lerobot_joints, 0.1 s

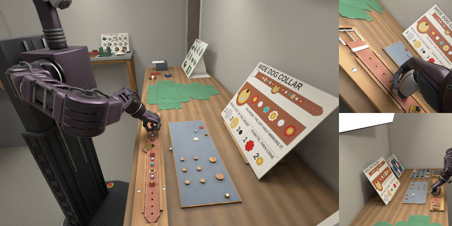R joints 88 25 -110 132 36 -71 89, 381 36 908, -1 0 -100, 85 52 -1, 0, tips 14 35 91, 16 44 92, 6 36 59, -9 34 53, -18 34 47. Torso joints 670. Camera 642 -545 1339, -26 84 -48, 96 28 -4
{"j1.pos": 87.6, "j2.pos": 25.2, "j3.pos": -110.5, "j4.pos": 131.6, "j5.pos": 35.7, "j6.pos": -71.1, "j7.pos": 88.8, "grip.pos": 0, "thumb_x.pos": 14.4, "thumb_y.pos": 34.8, "thumb_z.pos": 90.5, "index_x.pos": 15.8, "index_y.pos": 43.7, "index_z.pos": 91.8, "middle_x.pos": 5.7, "middle_y.pos": 36.2, "middle_z.pos": 58.8, "ring_x.pos": -8.6, "ring_y.pos": 33.8, "ring_z.pos": 52.7, "little_x.pos": -17.6, "little_y.pos": 33.5, "little_z.pos": 47.3, "t1.pos": 670.3}

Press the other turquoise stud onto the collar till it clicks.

{"j1.pos": 87.6, "j2.pos": 25.2, "j3.pos": -110.5, "j4.pos": 131.6, "j5.pos": 35.7, "j6.pos": -71.2, "j7.pos": 88.8, "grip.pos": 0, "thumb_x.pos": 14.7, "thumb_y.pos": 36.4, "thumb_z.pos": 89.2, "index_x.pos": 16.0, "index_y.pos": 41.6, "index_z.pos": 90.9, "middle_x.pos": 5.7, "middle_y.pos": 37.3, "middle_z.pos": 56.6, "ring_x.pos": -8.6, "ring_y.pos": 34.7, "ring_z.pos": 50.9, "little_x.pos": -17.6, "little_y.pos": 33.6, "little_z.pos": 45.3, "t1.pos": 670.3}
